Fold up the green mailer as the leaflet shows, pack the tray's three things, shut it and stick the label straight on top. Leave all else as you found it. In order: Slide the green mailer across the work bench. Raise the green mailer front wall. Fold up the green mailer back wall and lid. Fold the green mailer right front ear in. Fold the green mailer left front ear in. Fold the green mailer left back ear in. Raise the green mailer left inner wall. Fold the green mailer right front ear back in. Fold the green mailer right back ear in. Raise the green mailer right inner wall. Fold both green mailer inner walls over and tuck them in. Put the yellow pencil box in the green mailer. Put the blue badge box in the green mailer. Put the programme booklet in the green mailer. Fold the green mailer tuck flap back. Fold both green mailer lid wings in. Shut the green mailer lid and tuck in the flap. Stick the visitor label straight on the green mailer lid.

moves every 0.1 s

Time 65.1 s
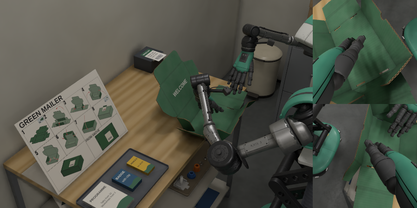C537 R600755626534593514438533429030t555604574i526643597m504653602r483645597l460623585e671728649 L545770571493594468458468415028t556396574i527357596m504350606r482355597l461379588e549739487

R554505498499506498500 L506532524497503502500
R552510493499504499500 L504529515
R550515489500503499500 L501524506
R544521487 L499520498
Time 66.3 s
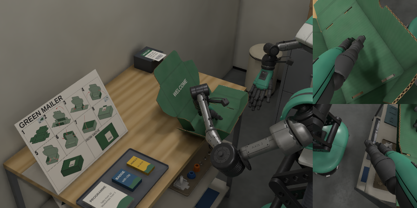C537 R620777626537592511434534433030t555604574i526643597m504653602r483645597l460623585e700714647 L545784575492596472456472415031t556396574i527357596m505344598r482355597l461379588e553744490

R471489520l500499501e475526503 Lm497504502
R472488515e473521503 Lm497502500l500501500
R471488510e471521502 Lm497503503r501500500
R470489505r499498502e469521501 Lm497504504l499498497
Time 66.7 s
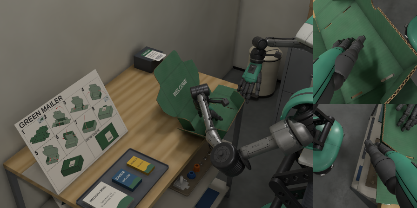C537 R608773632537592511434534433028t555604574i526643597m505650605r483645598l460622586e689725648 L545784575492595471456471415031t556396574i527357596m505344595r482355597l461382591e553744490

R468489501e467516501 Lm497504506l499496495
R468491495m498504496r499501498l500501499 Lm497505507r501501501
R469493487m498506495r500502498 Lm497505508
R472497479m500509492 Lm499505507
